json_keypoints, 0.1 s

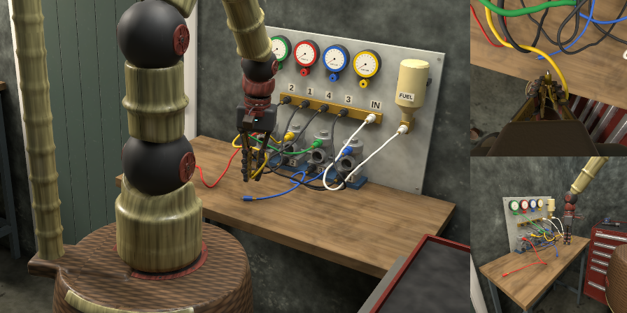R 449 -114 115, 3 2 -100, -4 -100 -2, 13. Base. Camera -915 -297 746, 91 15 -39, 18 -98 3
{"arm": {"points": [445.9, -116.3, 235.4, 449.7, -97.7, 115.8, 448.3, -130.6, 115.2]}, "base": [0.0, 0.0, 0.000]}

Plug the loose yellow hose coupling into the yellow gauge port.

{"arm": {"points": [450.8, -161.6, 286.1, 456.3, -151.3, 166.3, 454.1, -171.5, 166.2]}, "base": [-0.1, 0.0, 0.000]}
